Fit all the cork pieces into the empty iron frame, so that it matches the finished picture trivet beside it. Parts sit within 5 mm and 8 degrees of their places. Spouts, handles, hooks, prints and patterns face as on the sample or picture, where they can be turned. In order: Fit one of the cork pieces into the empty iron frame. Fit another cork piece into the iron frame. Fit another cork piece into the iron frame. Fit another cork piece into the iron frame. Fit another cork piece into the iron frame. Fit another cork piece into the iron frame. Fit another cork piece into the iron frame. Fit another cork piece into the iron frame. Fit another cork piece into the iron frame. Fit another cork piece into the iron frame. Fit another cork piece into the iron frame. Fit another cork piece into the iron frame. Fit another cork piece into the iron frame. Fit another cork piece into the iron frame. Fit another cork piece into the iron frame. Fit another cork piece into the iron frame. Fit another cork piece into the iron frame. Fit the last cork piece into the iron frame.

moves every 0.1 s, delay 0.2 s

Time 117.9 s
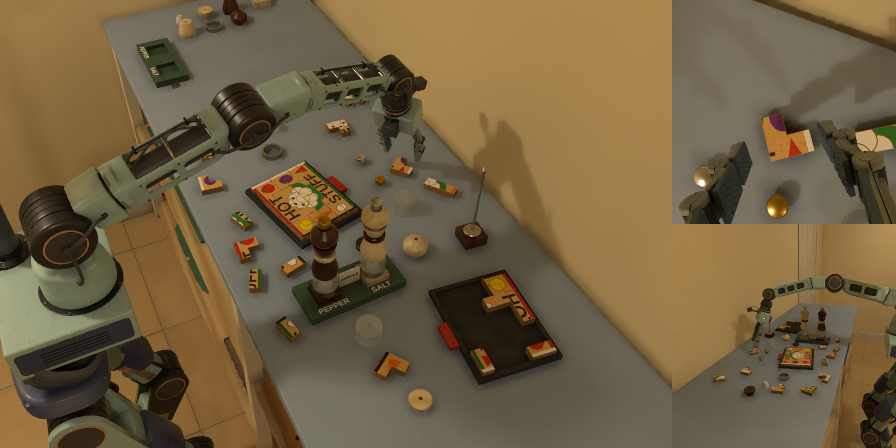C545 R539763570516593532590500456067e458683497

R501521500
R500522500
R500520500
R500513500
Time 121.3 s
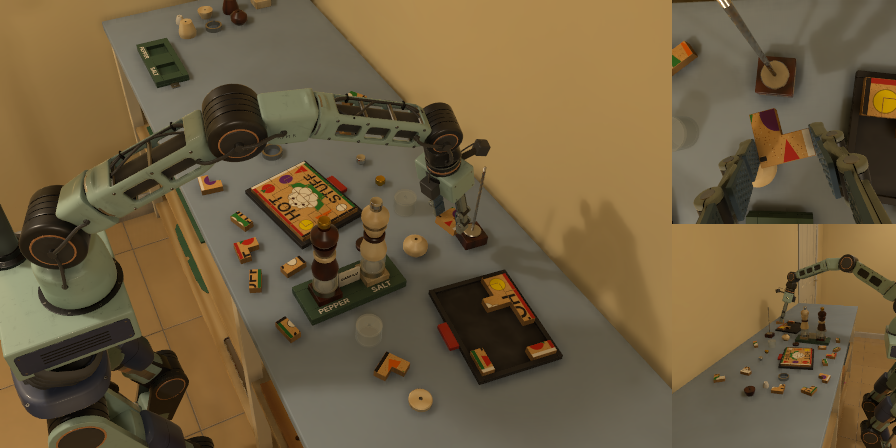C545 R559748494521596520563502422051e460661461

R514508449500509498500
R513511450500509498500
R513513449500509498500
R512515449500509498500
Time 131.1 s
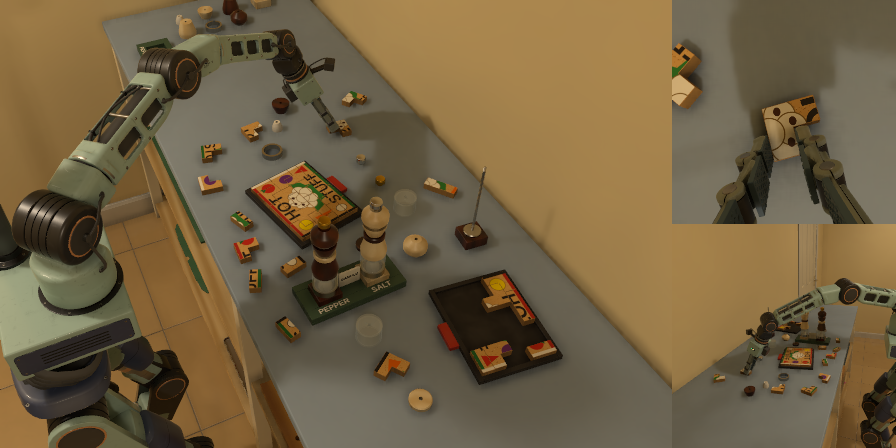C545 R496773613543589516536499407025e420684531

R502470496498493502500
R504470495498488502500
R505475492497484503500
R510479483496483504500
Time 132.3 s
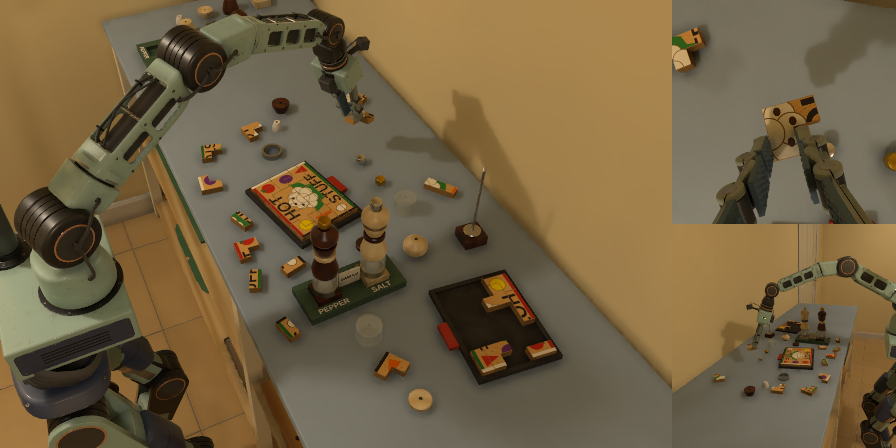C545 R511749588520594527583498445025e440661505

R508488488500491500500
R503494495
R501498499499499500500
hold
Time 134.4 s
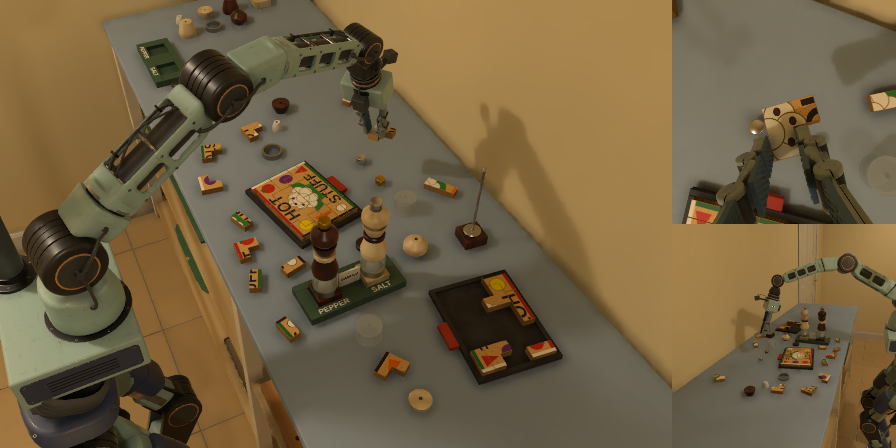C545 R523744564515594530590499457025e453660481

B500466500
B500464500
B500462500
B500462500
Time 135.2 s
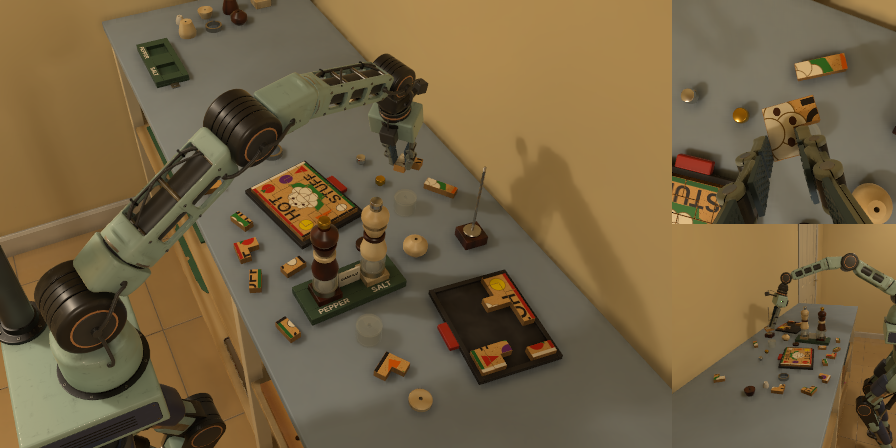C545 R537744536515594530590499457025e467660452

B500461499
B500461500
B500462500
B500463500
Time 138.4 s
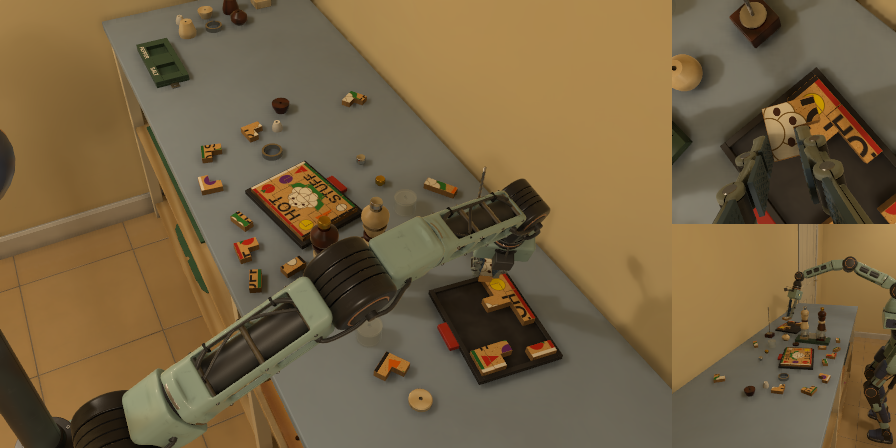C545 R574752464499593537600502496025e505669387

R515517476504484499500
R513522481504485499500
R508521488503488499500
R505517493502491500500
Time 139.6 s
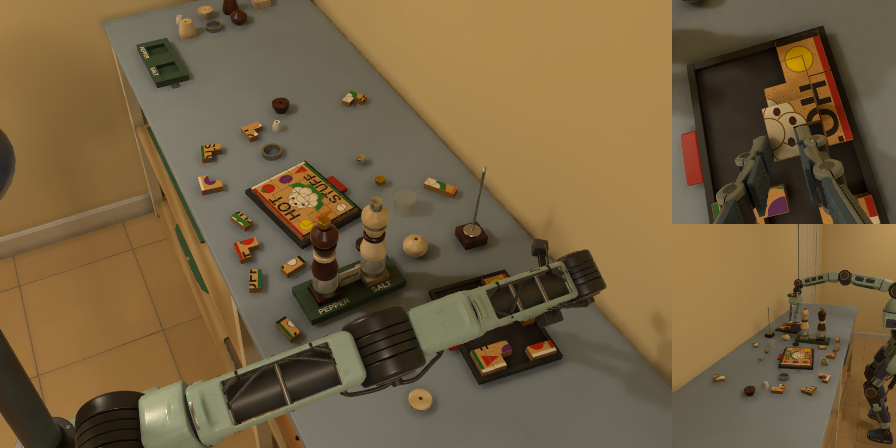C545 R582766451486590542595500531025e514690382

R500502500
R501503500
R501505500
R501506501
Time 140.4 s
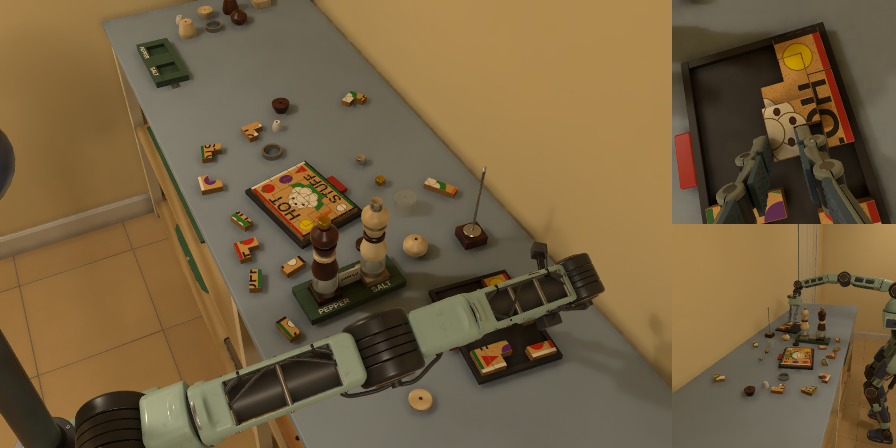C545 R582769452486590542595500531025e515693383

R500505501
R500505500
R501505500
R500504500
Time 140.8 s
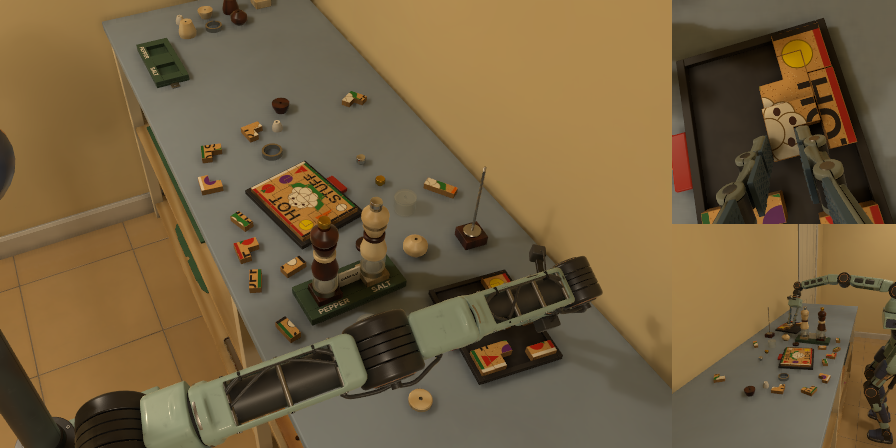C545 R582771452486590542595500531025e515694383

hold
R500500500
hold
R500500500500500500510
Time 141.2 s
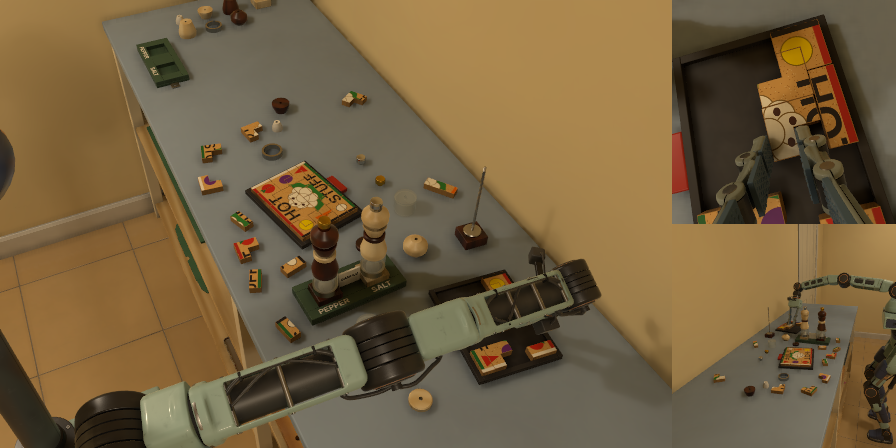C545 R583772452486590542595500531025e515695383

R500500500500500500505
hold
hold
hold
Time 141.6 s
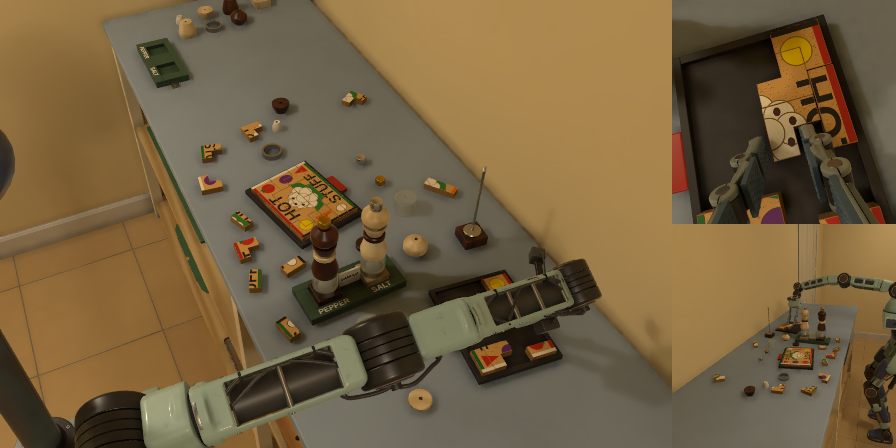C545 R583772452486590542595500531030e515695383

R500495500
R499488500
R491485498500497499500
R477486495500493498500
R466487492499490497537
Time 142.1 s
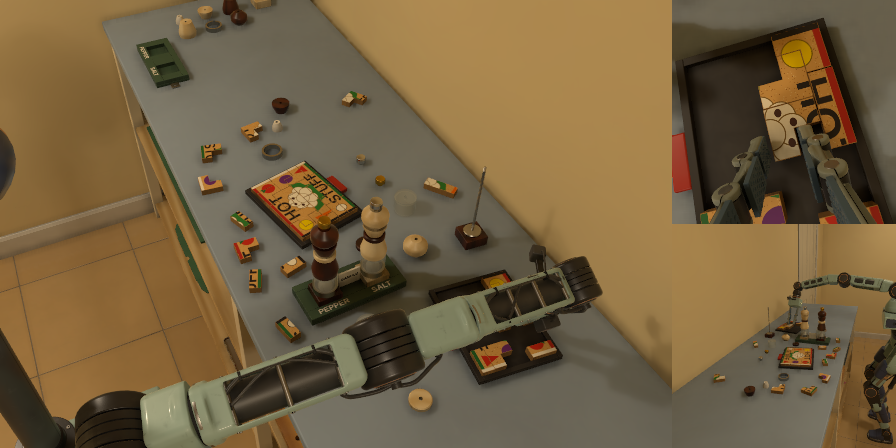C545 R582769452486590542595500532030e514690382

R459486491498486495500
R455487491497484495500
R451487490497484496500
R448486489497485496500
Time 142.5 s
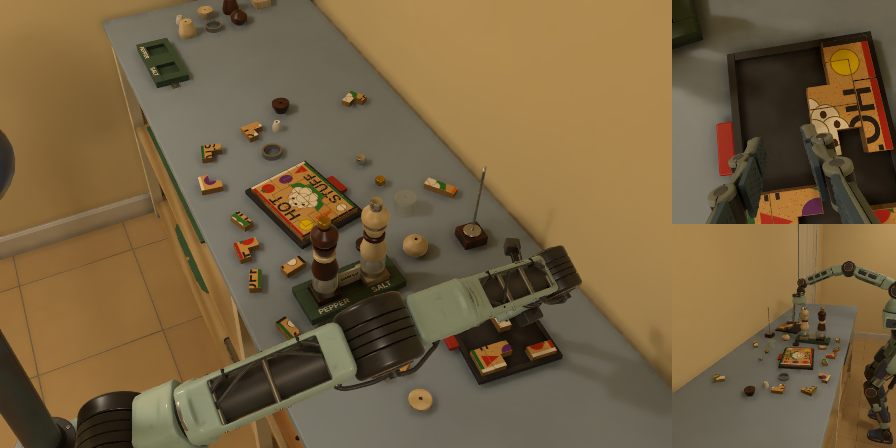C545 R567763449485591538588494548047e509668373

R446486490497486496500
R446487490497486497500
R446488492497486497500
R446488493497486497500
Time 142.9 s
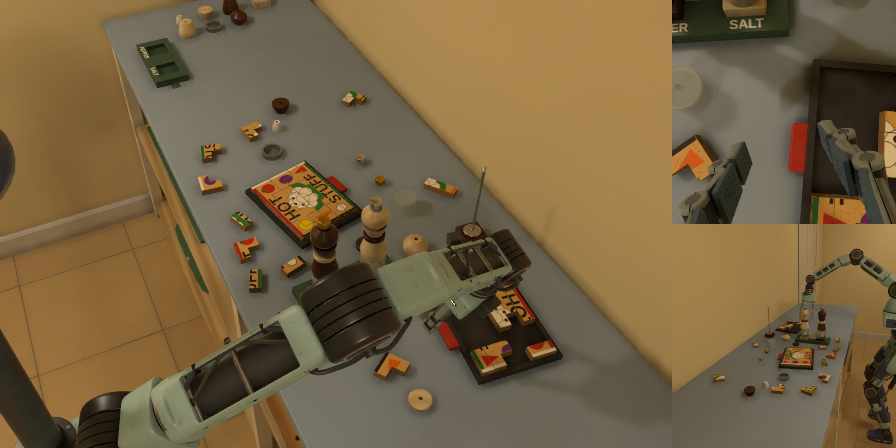C545 R545757445485594531575491565067e499650368

R445487495497486497500
R446488496497486498500
R447489498497486498500
R446490502498485497500
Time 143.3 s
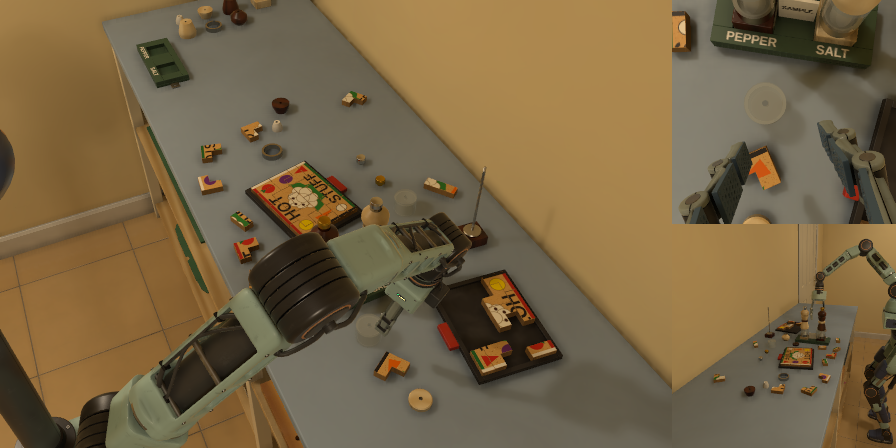C545 R519751442484596524558490581067e486637366

R446490505498485497500
R446491508497484498500
R448493514497484498500
R450494519498485498500
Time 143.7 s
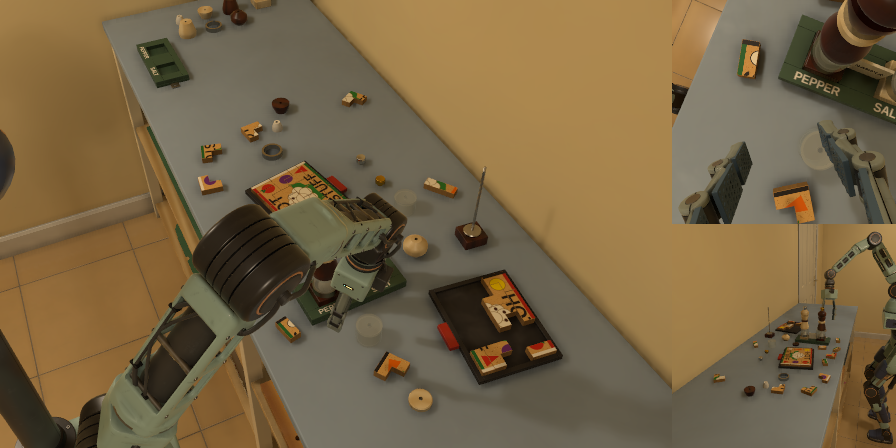C545 R498747443485597518540490591067e473629368

R452496525498485498500
R456498530498485499500
R461501537498485499500
R466503542498485500500
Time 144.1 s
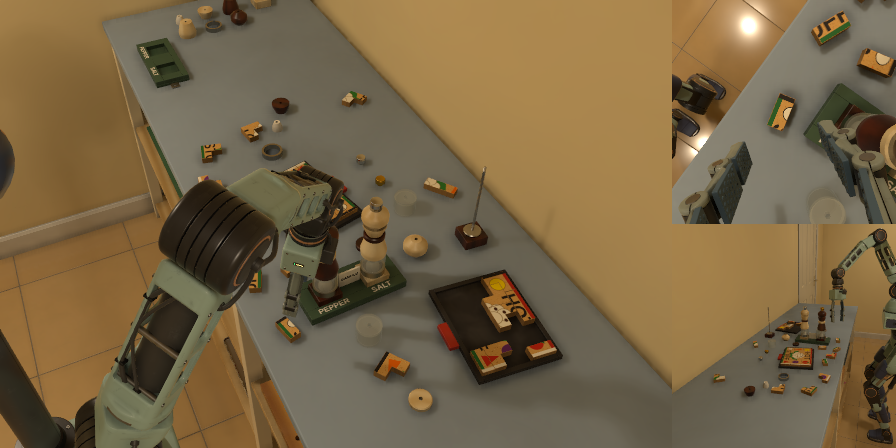C545 R477745453485598511518492598067e469628376

R470506546498485500500
R475510548498486501500
R478514549498486501500
R482517548498486502500
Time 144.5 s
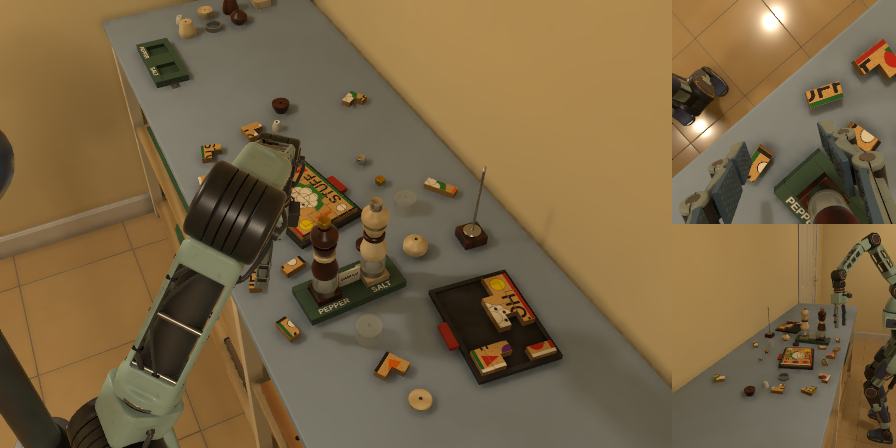C545 R463747471484599503495496600067e473638395

R483519548499486503500
R485521545499486503500
R487520537499488502500
R490518529499491502500
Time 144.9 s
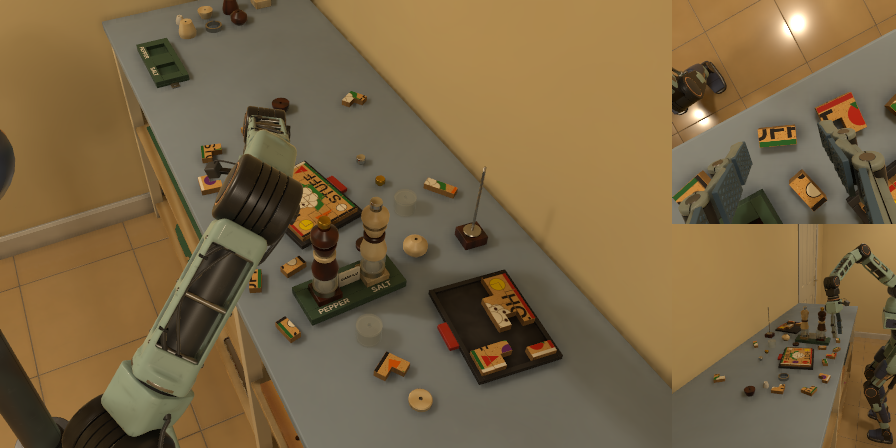C545 R455754492481598495474499597067e474657416

R494513520500494502500
R496509514500496501500
R498504507501498501500
hold
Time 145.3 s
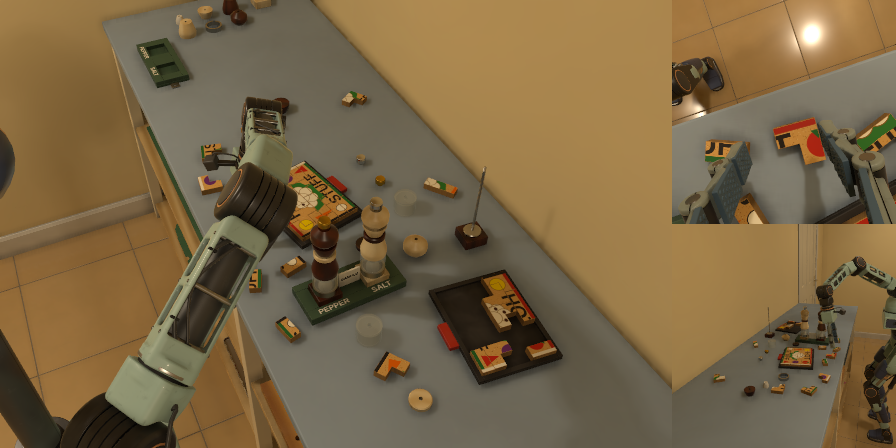C545 R451762504479597490462501592067e470670427

R501500500
R500500500500500500500
hold
hold
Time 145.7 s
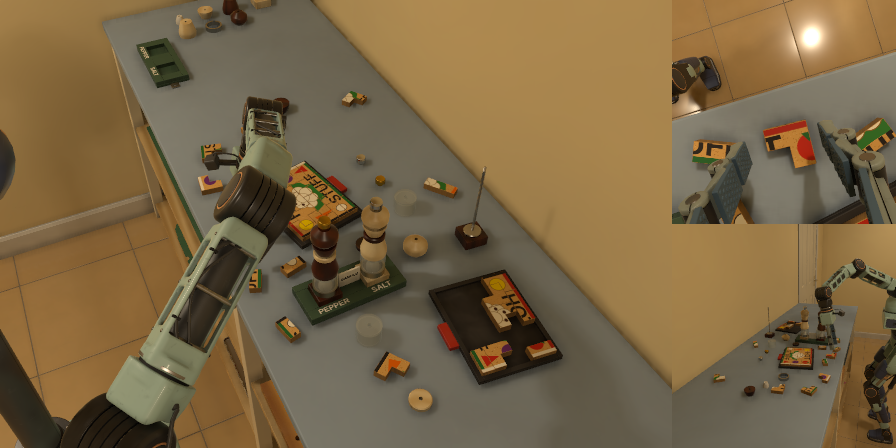C545 R451762505478597491461500592067e470670427

R500507500500501500500
R500514500
R499521500500501500500
R499522500
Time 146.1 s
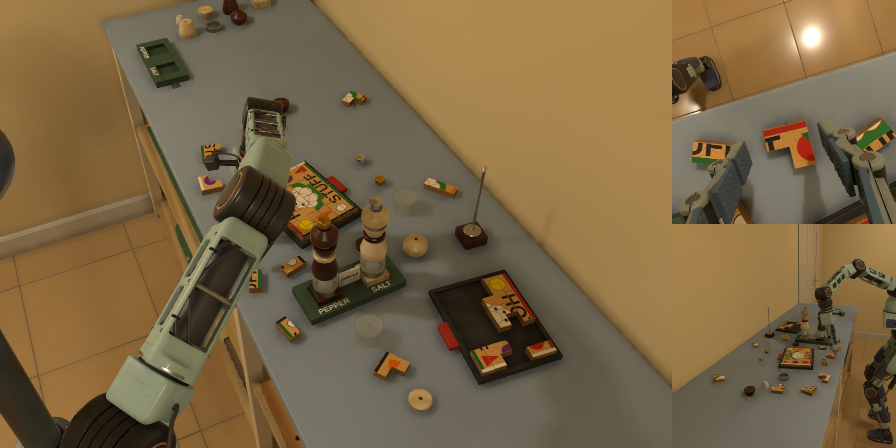C545 R451764505478597491461500592067e470671427

R500519500
R501513500
R501506500
hold
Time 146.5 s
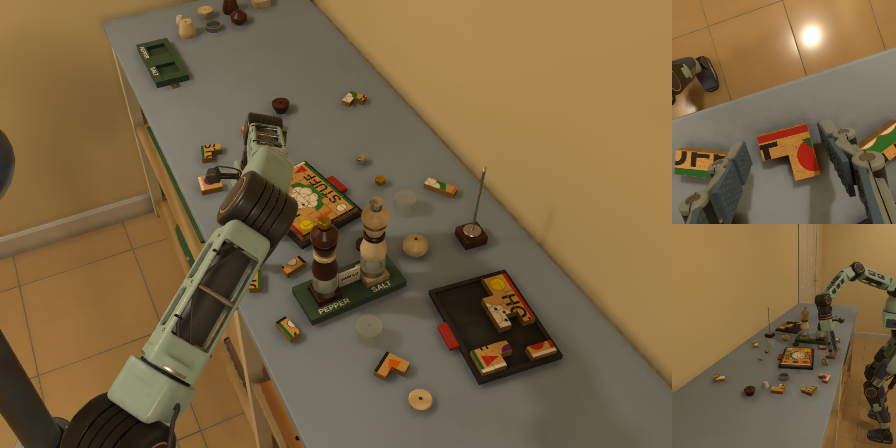C545 R450773505478597491462500592067e471675429

hold
R500500500500501500479
hold
hold
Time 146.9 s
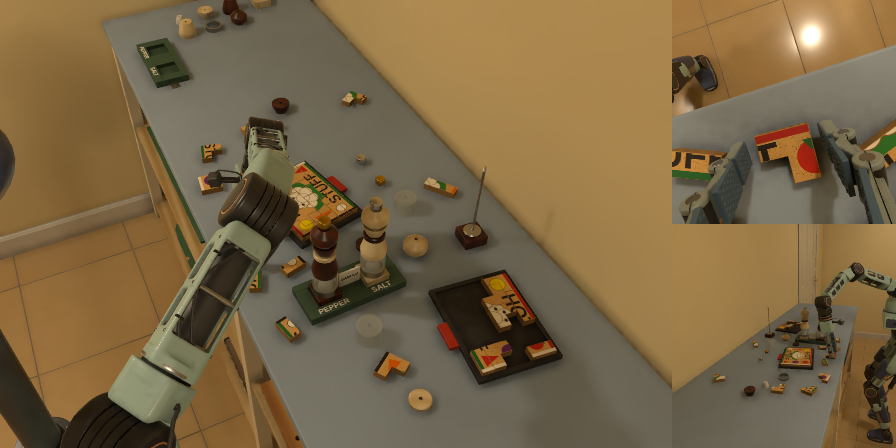C545 R450774505478597491462500592067e471675429

hold
hold
hold
R500493498
R500485495500502499500
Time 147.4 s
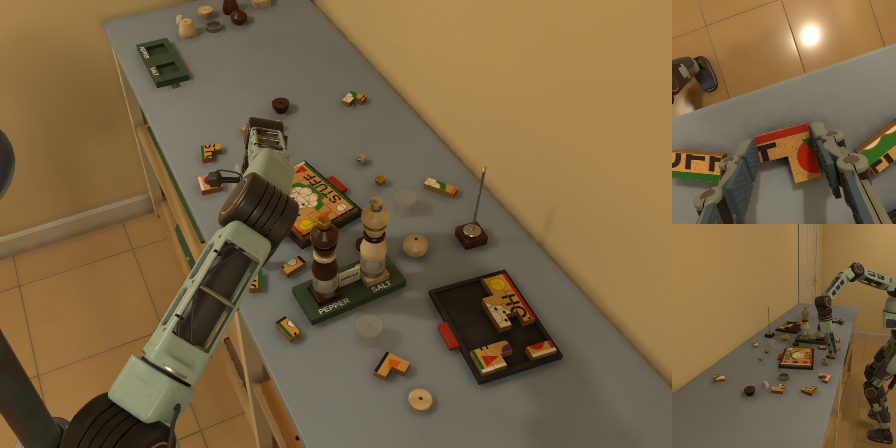C545 R450774505478597491462500593051e471675429

R501479487501508498500
R502479479502513498500
R504479474502517498500
R505482474501518498500
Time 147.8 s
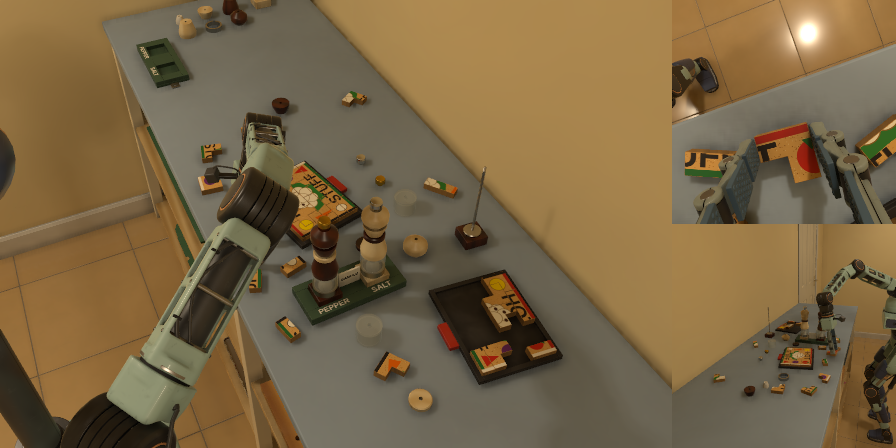C545 R451767501480598494470500595051e472664422

R506485477500519498500
R506487479499519498500
R506489481499519498500
R507490481499519498500
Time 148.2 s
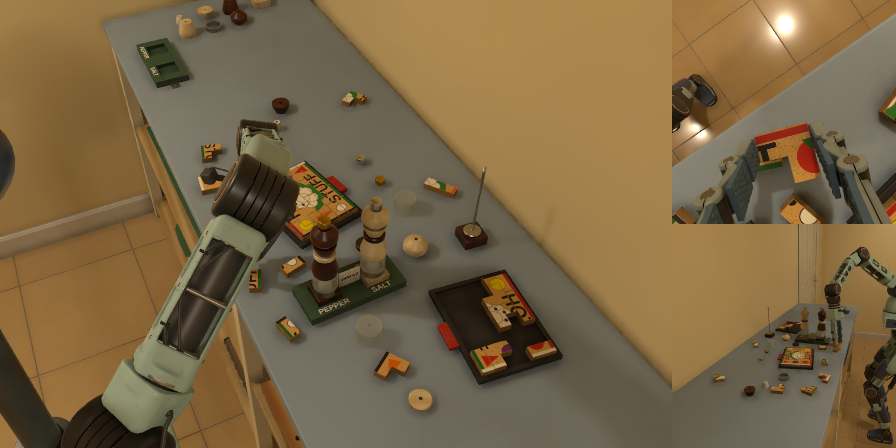C545 R453759489483598502501498600051e472649410

R509489478500519498500
R511488475500519498500
R516488471500519498500
R519489468500519499500
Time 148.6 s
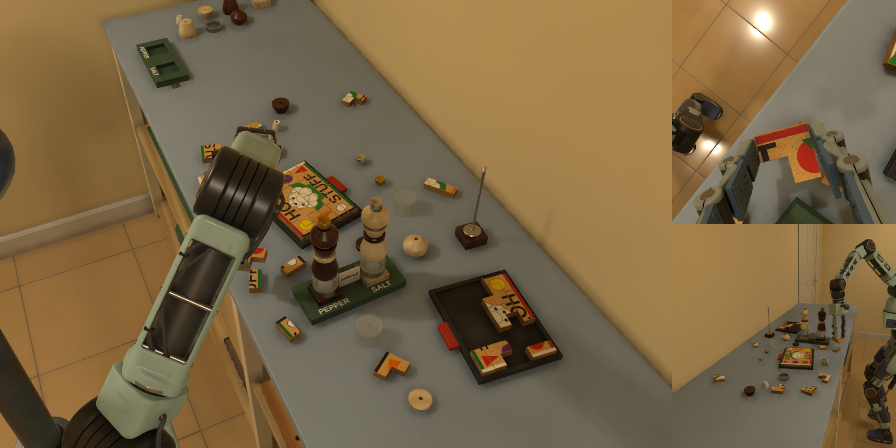C545 R456755481487599506526497597051e468638400

R522489467500519499500
R526490467500519499500
R529492467500519499500
R532493468500519499500
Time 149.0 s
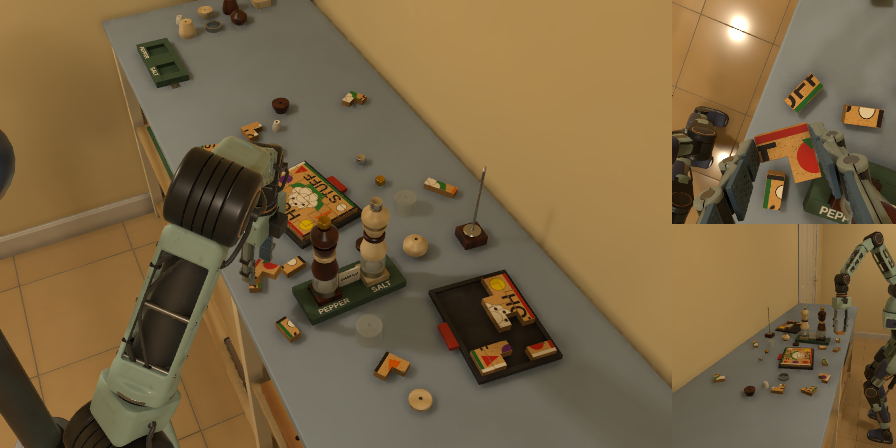C545 R465750467491599511553495585051e463629387

R536494471500519499500
R538496475500519500500
R539498479500519500500
R541498483501519499500
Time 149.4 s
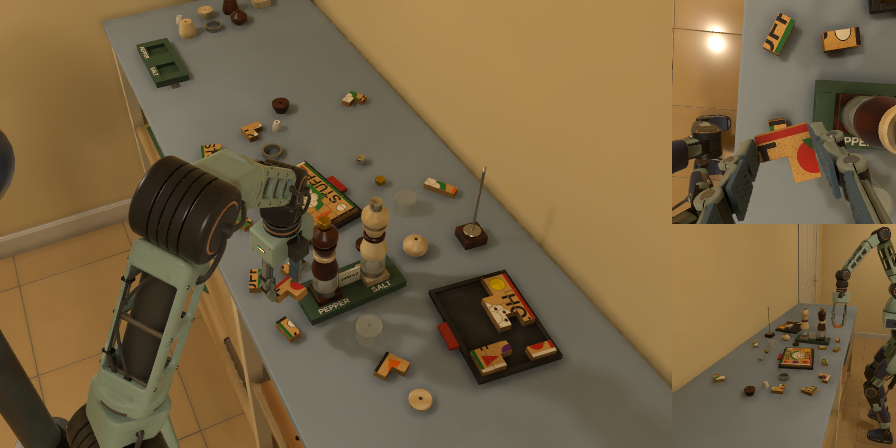C545 R479747454496599514575494566051e460624377

R542499487501519499500
R541501490501519500500
R541502494501519500500
R541502496501520500500
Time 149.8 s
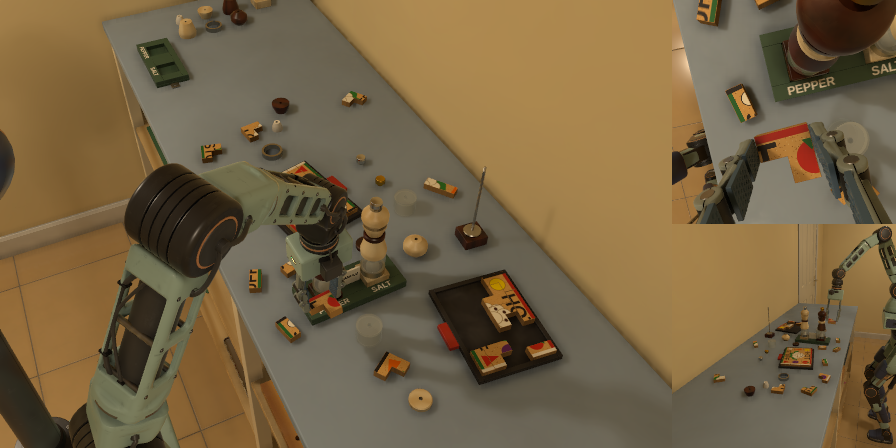C545 R497746447500599516591494542051e462625375

R541502498502520500500
R541503500502519500500
R541503501502519499500
R540504502502519499500
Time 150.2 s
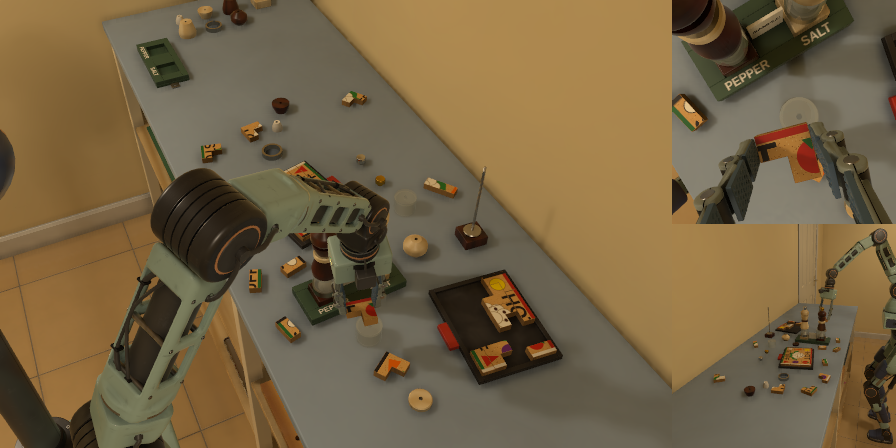C545 R515747445504598517599494513051e469628376

R539504503502519500500
R540505504502519500500
R540505504502519500500
R540505504502519499500
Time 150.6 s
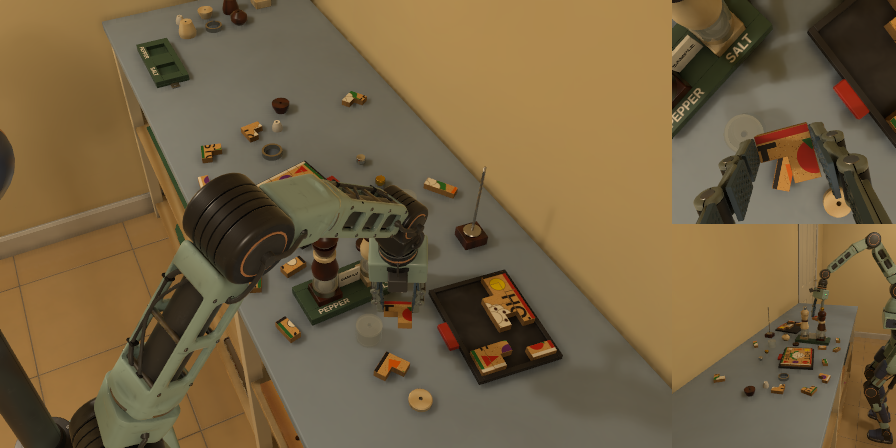C545 R532749446508598518599494484051e476634381

R540506504501519499500
R540507504501520499500
R541508503501520499500
R541508502501519499500
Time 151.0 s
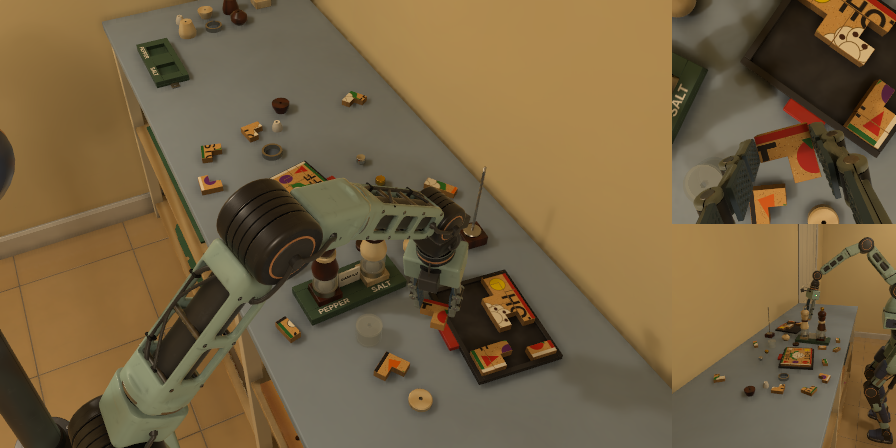C545 R550752447513598517590495457051e483641387

R541509502501519499500
R540509502501519498500
R539510502502519498500
R539511501502519499500
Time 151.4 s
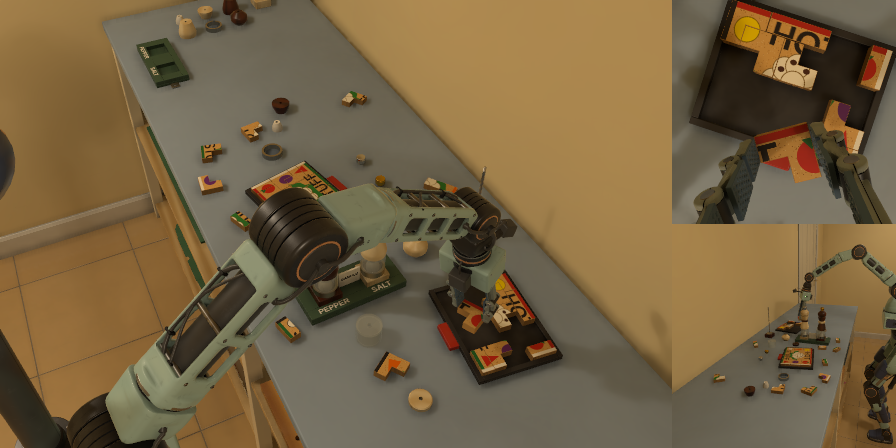C545 R568755448518597513574495432051e490652393

R539513500502519500500
R537514500502519500500
R533512500502517500500
R527510500502514500500
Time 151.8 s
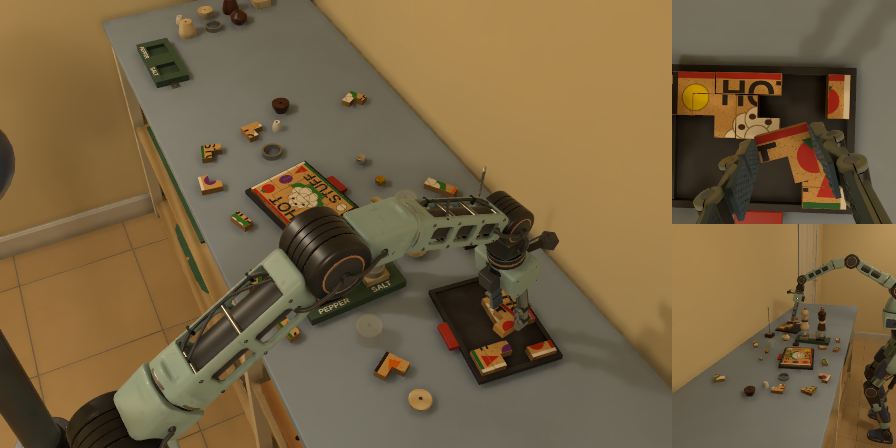C545 R584760448522597509551497414051e499668399

R521508500502510500500
R515506500501507500500
R508502500501504499500
R503501500500502499500
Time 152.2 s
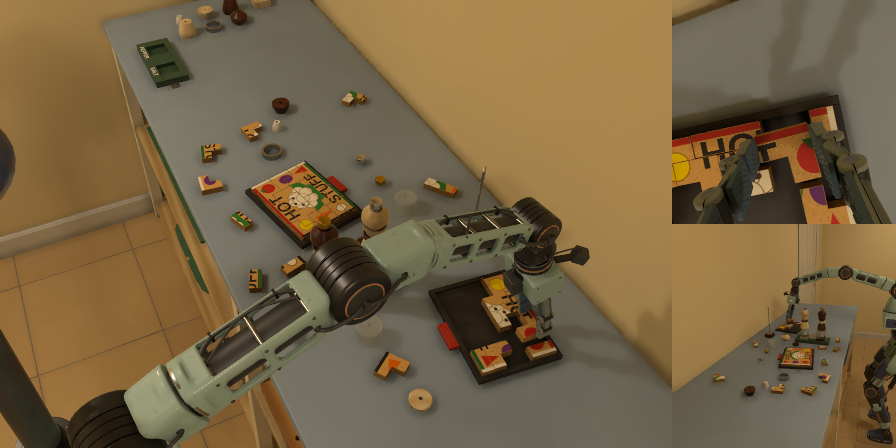C545 R595765448522597508534499406051e504683400

hold
R500500500500500500500
hold
hold
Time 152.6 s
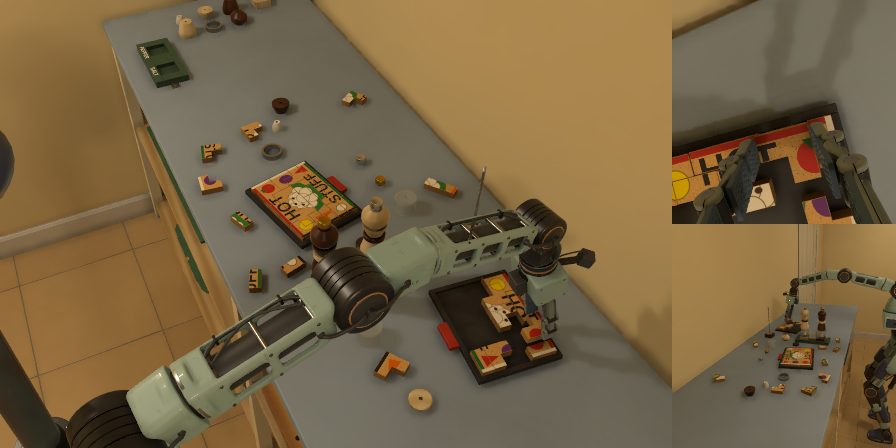C545 R596765448523597507531499405051e504684400

hold
R500503500
R500505501
R500506501
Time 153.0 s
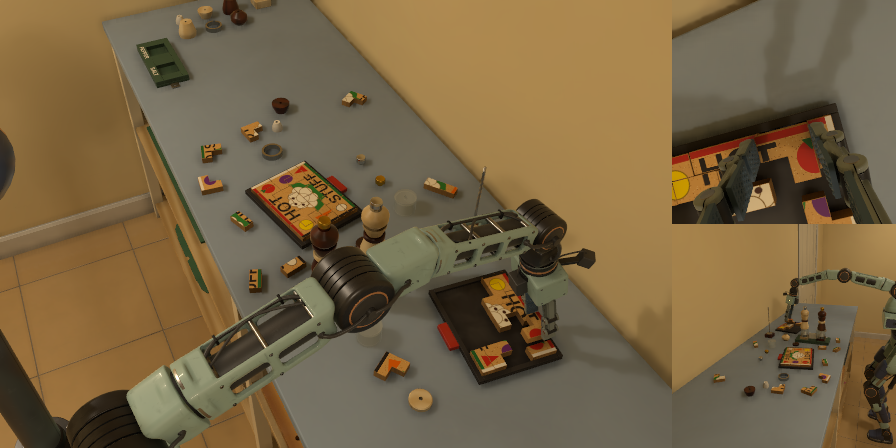C545 R596765448523597507531500405051e504684400

R500505501
R499505499
R499506499
R499505499
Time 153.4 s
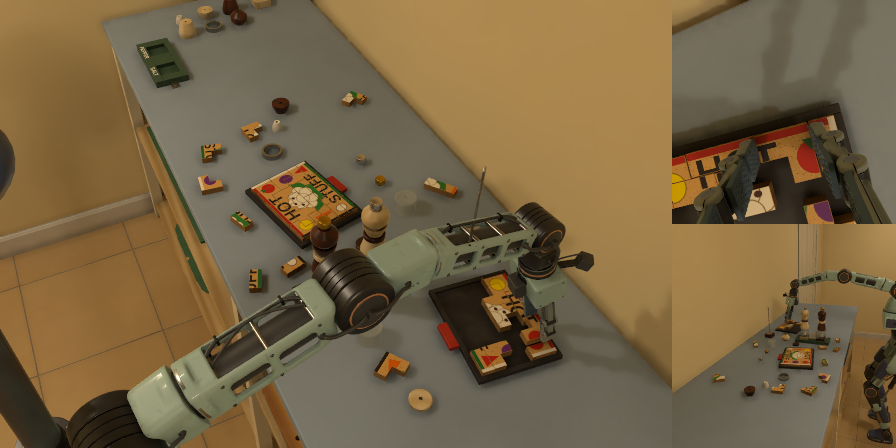C545 R596768448523597507531499405051e504685401

R500504500
R501503500
hold
R501500500
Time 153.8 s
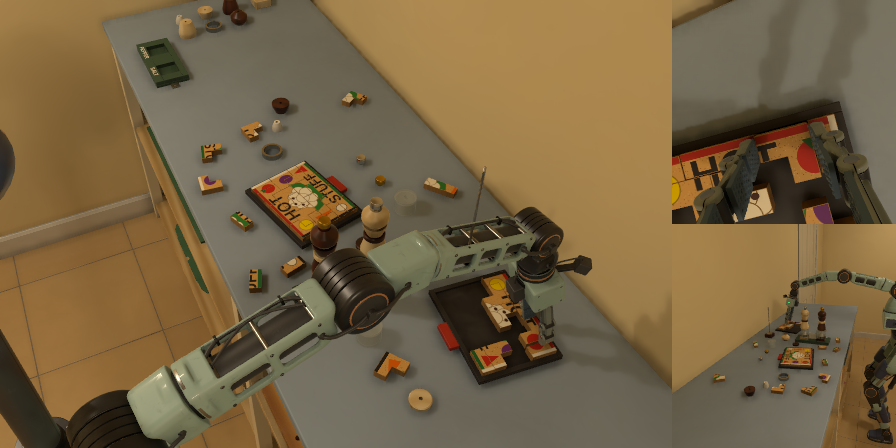C545 R596770448523597507531499405051e505685401

hold
hold
hold
R500500500500500500510
R500500500500500500505
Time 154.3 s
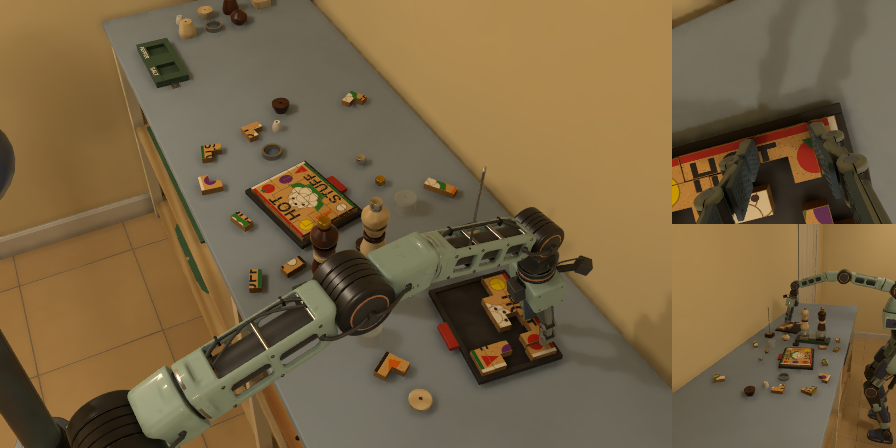C545 R596770448523597507531500405051e505686401

hold
hold
R500498500
R500491500
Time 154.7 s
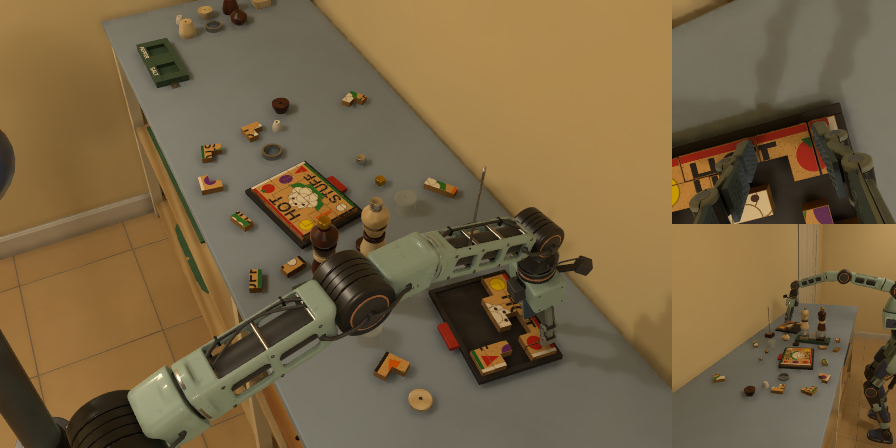C545 R596770448523597507531500405056e505686401

R499482500501498500500
R497471501502495499500
R491463504503492499511
R481461512503490498500
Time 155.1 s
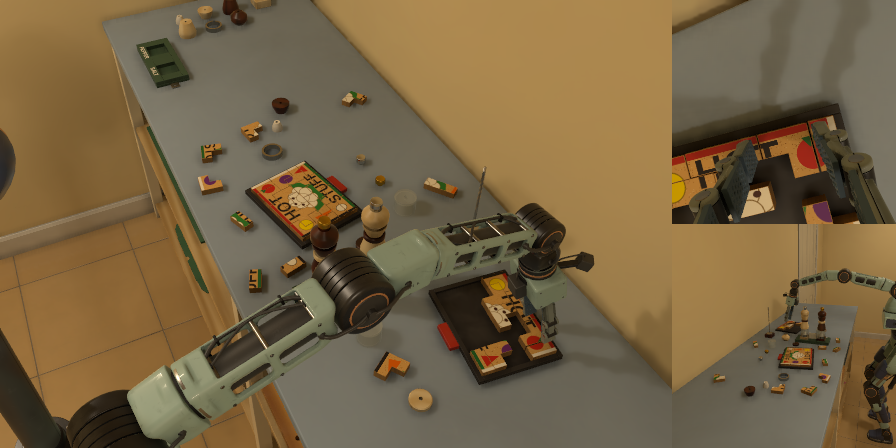C545 R596765448523597509533500406056e504680399

R472464517503489498500
R466468522504488497500
R465469522504488497500
R466467521504488497500
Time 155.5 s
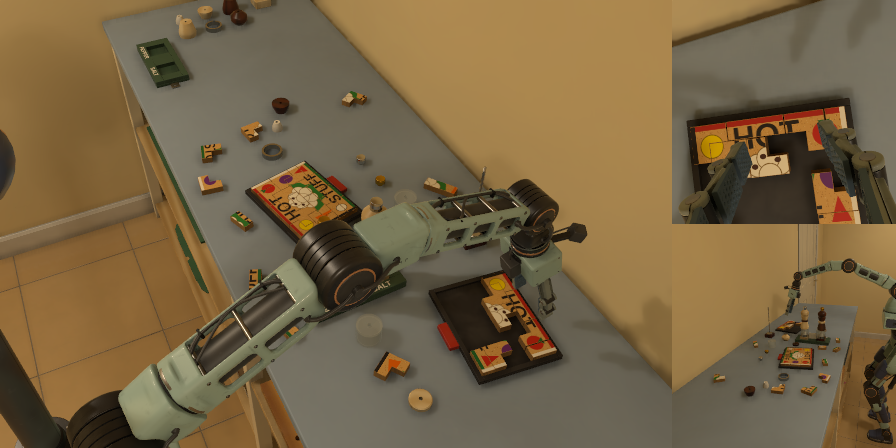C545 R587749454525595517547503412067e495660396

R472468517503490497500
R482472511502492498500
R492480505502495499500
R498491501
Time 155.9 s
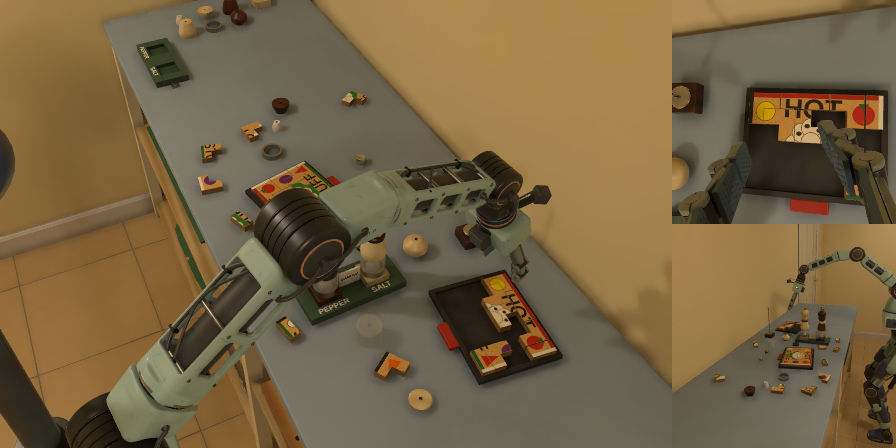C545 R574735462526593526561505421067e486648393

hold
hold
hold
hold
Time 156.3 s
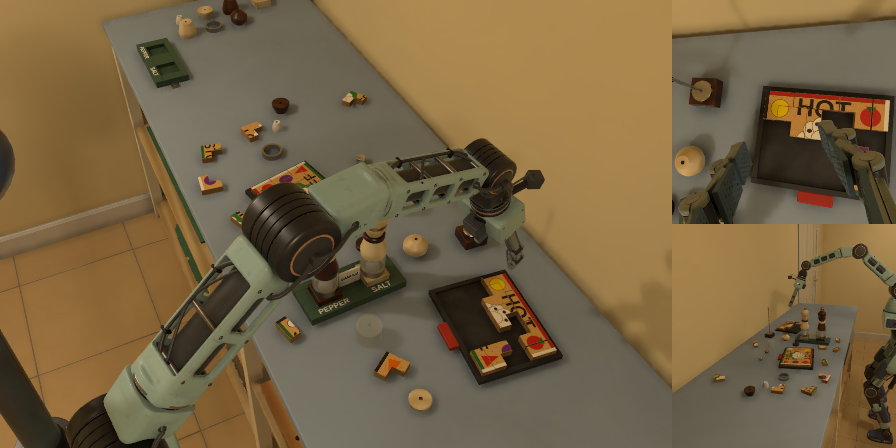C545 R573731463526592528563506423067e486646392

B500502500
B500504500
B500506500
B500508500
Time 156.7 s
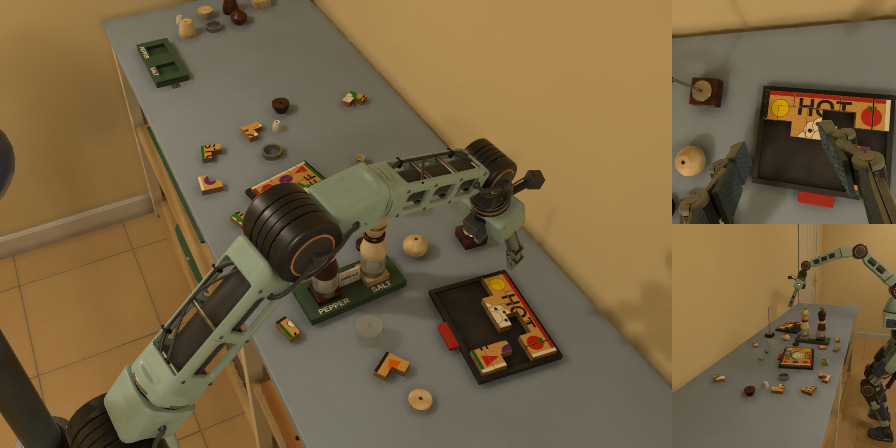C545 R573731463526592528563506423067e486646392

B500510500
B500513500
B500515500
B500516500
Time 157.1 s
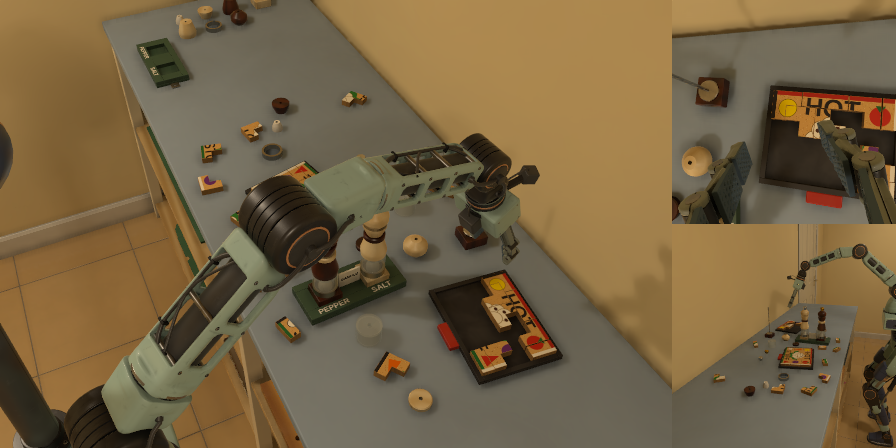C545 R571731467526592528563506423067e484646396

B500518500
B500520500
B500522500
B500524500
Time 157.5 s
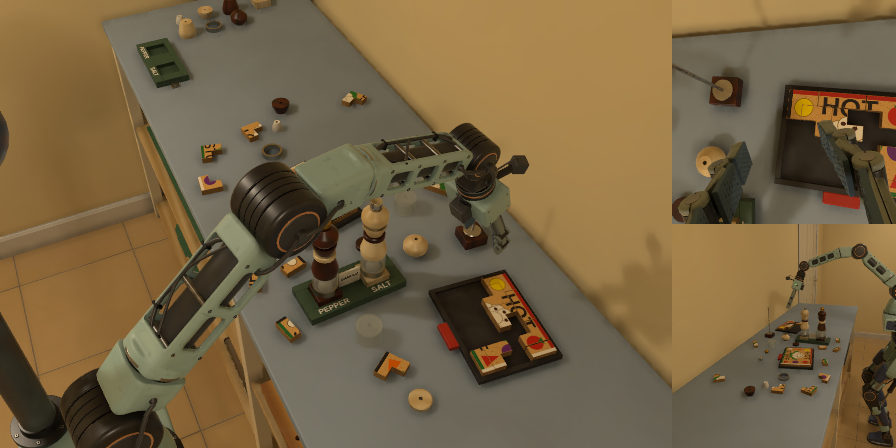C545 R567731475526592528563506423067e480646403

B500526500
B500528500
B500529500
B500530500
